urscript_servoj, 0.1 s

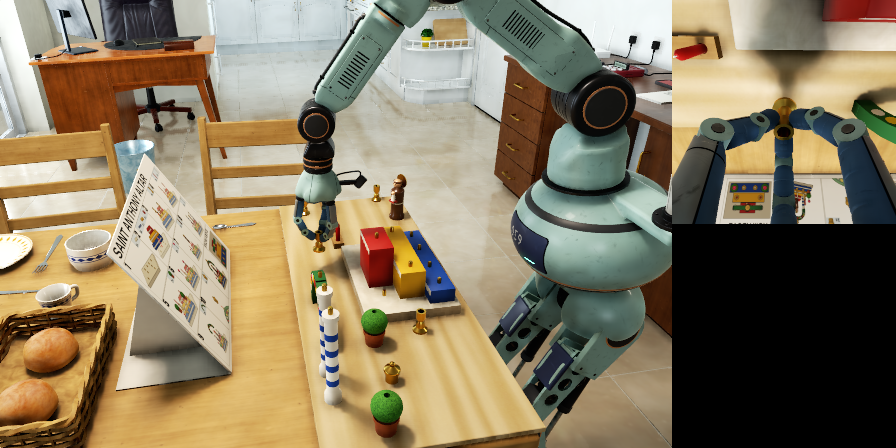R joints 10 39 98 2 34 -71, 502 -88 100, 2 0 -100, 50 86 1, 12, tips 0 -13 146, 12 7 146, -13 7 146. Torso joints 284. Base. Camera 635 922 663, -15 -87 -47, -98 18 -2
servoj([0.1660, 0.6820, 1.7169, 0.0391, 0.5995, -1.2382])
rq_move(233)
set_thumb([0.000, -0.013, 0.146])
set_index([0.012, 0.007, 0.146])
set_middle([-0.013, 0.007, 0.146])
set_torso([0.284])
set_base([0.000, 0.000, 0.0000])

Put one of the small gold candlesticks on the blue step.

servoj([0.2045, 0.5799, 1.8490, 0.0410, 0.5771, -1.4336])
rq_move(255)
set_thumb([0.000, -0.006, 0.142])
set_index([0.002, 0.001, 0.141])
set_middle([-0.002, 0.001, 0.140])
